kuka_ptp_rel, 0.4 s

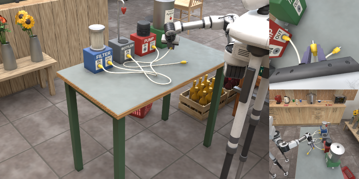R joints 66 111 -94 108 -107 92 109, 759 -215 104, 24 -57 -79, -91 -40 1, 20. Torso joints 585. Camera -202 1397 894, 53 -67 -52, -78 -63 2

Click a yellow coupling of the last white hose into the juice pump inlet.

PTP_REL {A1 1.56, A2 -5.61, A3 3.83, A4 0.62, A5 -5.29, A6 -10.67, A7 -21.84}
GRIP(0.0)
